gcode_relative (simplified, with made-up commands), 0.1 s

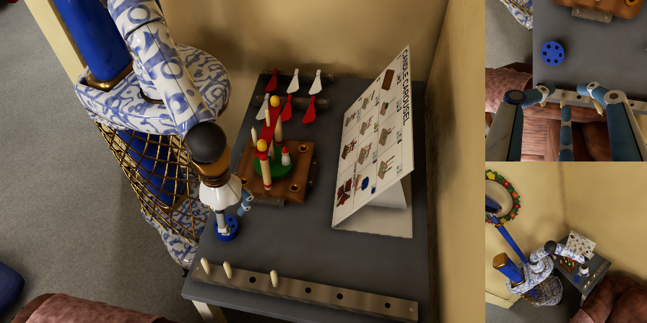R 462 -285 936, -1 1 -100, 100 -7 -1, 40, tips 0 -28 147, 24 14 147, -24 14 147. Base. Camera 839 -630 1694, -43 49 -75, 84 52 -14

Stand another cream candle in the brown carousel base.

G91 G1 X6.7 Y-16.5 Z-2.5 A0.2 B0.1 C-6.2 S39.9
